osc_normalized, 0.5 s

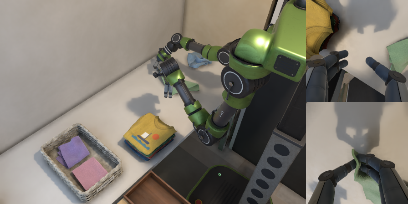R 724 -157 866, 10 18 -98, -52 -83 -20, 0, tips 0 -4 141, 12 7 144, -12 7 144. L 490 65 994, 0 0 -100, 52 -86 1, 37, tips 0 27 146, 12 -27 147, -12 -27 147. Base. Camera -140 978 2050, 44 -54 -72, -77 -64 1

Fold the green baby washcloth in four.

[0.001, 0.001, -0.002, 0.000, 0.000, 0.000, 1.00, 0.000, 0.000, 0.000, 0.000, 0.000, 0.000, 0.000, 0.000, 0.000, 0.021, -0.044, -0.038, 0.000, 0.002, -0.070, 0.52, 0.000, -0.025, -0.005, 0.000, 0.022, -0.005, 0.000, 0.020, -0.005, 0.000, 0.000, 0.000]
